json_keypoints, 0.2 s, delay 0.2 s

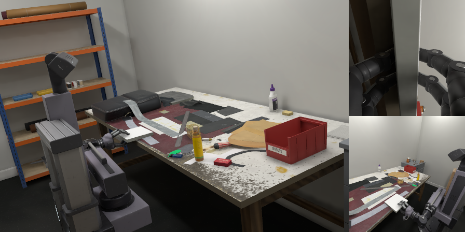R 330 498 15, 100 -2 0, 0 0 100, 13, tips 19 -15 146, 18 15 146, -18 14 146, -18 -15 146. Camera -327 -1371 667, 45 85 -28, 85 -50 -14
{"arm": {"points": [209.8, 500.5, 14.7, 329.8, 498.3, -2.0, 329.8, 498.4, 31.2], "thumb": [18.7, -14.6, 145.9], "index": [18.4, 14.6, 145.9], "middle": [-18.4, 14.4, 146.0], "ring": [-18.4, -14.8, 145.8]}}

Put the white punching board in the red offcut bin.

{"arm": {"points": [209.8, 500.7, 51.1, 329.8, 498.5, 41.1, 329.8, 498.5, 61.1], "thumb": [18.7, 13.4, 130.5], "index": [18.4, -22.7, 122.6], "middle": [-18.4, -22.7, 122.9], "ring": [-18.4, 23.4, 121.9]}}
